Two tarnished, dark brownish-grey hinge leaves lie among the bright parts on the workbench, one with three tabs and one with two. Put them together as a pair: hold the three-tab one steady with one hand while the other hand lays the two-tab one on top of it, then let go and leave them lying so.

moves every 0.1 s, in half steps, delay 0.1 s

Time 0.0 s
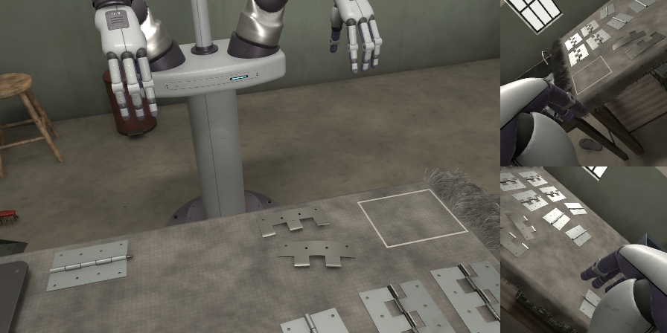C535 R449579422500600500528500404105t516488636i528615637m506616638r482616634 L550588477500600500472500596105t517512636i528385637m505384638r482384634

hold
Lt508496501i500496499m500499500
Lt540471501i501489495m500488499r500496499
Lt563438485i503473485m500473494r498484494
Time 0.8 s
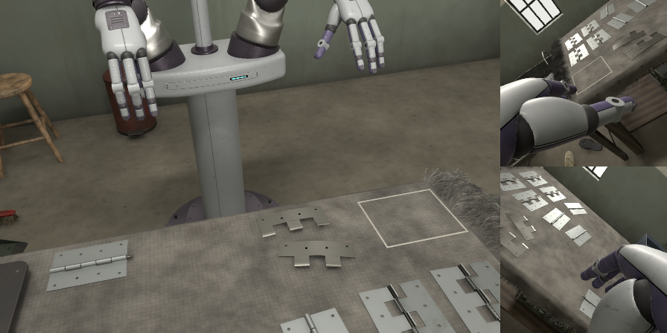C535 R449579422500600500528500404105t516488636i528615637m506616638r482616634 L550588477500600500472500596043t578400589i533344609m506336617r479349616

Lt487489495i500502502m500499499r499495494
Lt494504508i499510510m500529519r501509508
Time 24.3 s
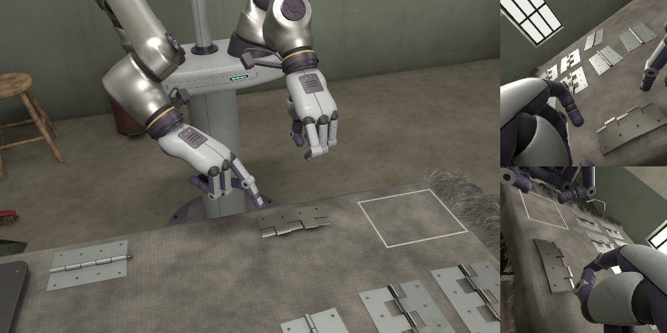C535 R481615394512599492583486446000t536585603i529624633m505528583r489524577 L522605410500600492469507595018t517477615i526420614m505464599r489469588

R454454536 L512498524
R448464540 L503500508
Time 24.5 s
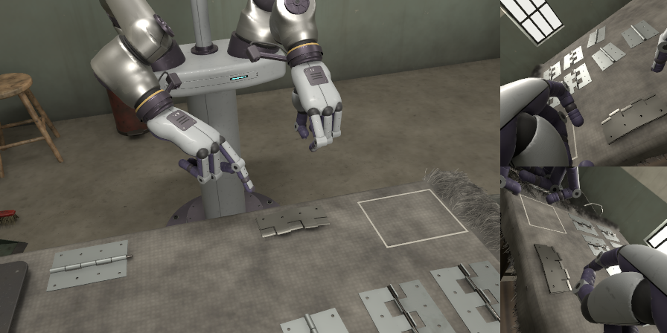C535 R476609398512599492583486446000t536585603i529624633m506528583r489524577 L523605413500600492469507595018t517477615i526420614m506464599r489469588

R452478535
R463488529
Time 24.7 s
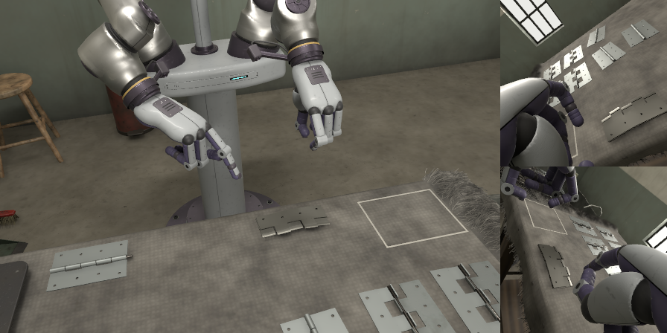C535 R470606403512599492583486446000t536585603i529624633m505528583r489524577 L523605413500600493469507595018t517477615i526420614m505464599r489469588

R479498516
R493498506
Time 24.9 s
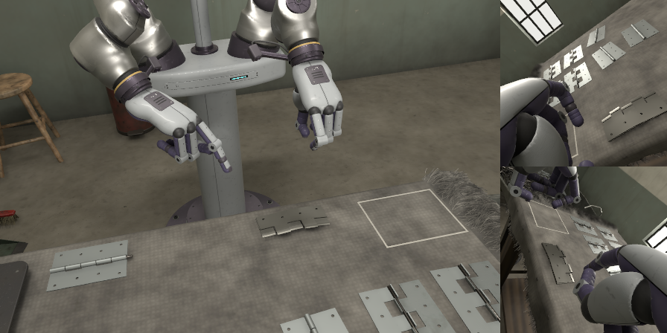C535 R468606404512599492583486446000t536585603i529624633m505528583r489524577 L523605413500600493469507595018t517477615i526420614m505464599r489469588

hold
hold
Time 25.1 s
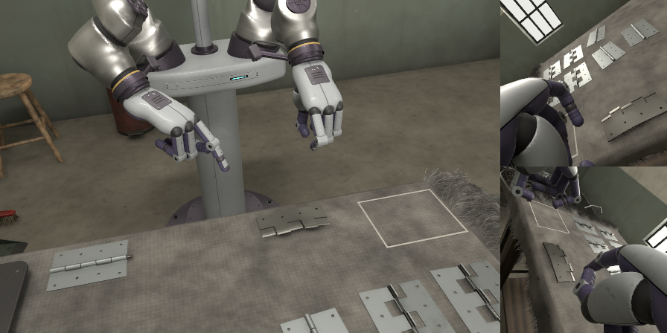C535 R468606404512599492583486446000t536585603i529624633m505528583r489524577 L523605413500600493469507595018t517477615i526420614m505464599r489469588

hold
hold
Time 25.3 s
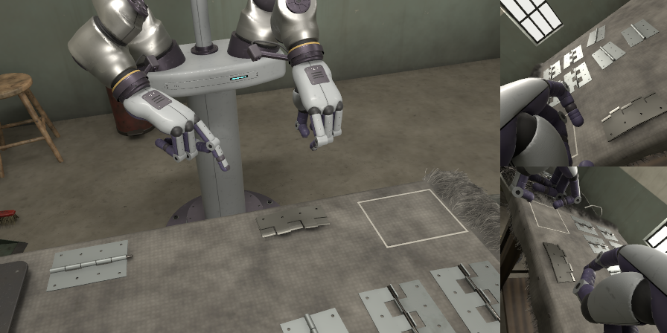C535 R468606404512599492583486446000t536585603i529624633m506528583r489524577 L523605413500600493469507595018t517477615i526420614m506464599r489469588

hold
hold
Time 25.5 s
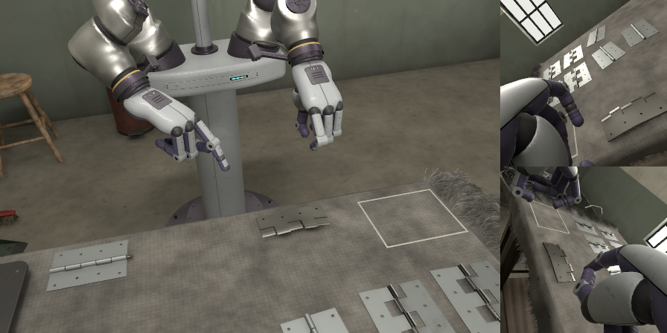C535 R468606404512599492583486446000t536585603i529624633m506528583r489524577 L523605413500600493469507595018t517477615i526420614m506464599r489469588

hold
hold
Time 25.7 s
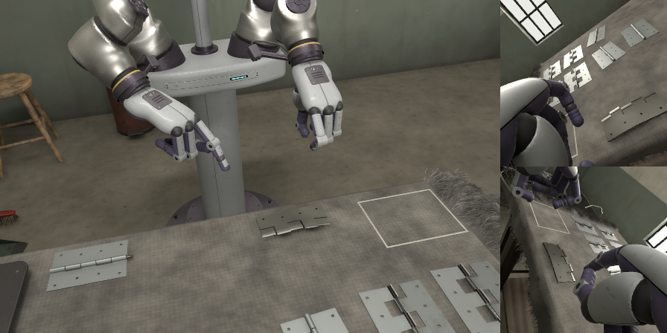C535 R468606404512599492583486446000t536585603i529624633m506528583r489524577 L523605413500600493469507595018t517477615i526420614m505464599r489469588

hold
hold
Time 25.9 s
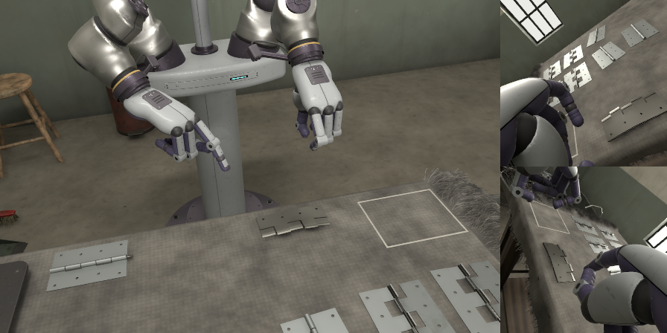C535 R468606404512599492583486446000t536585603i529624633m505528583r489524577 L523605413500600493469507595018t517477615i526420614m506464599r489469588

done
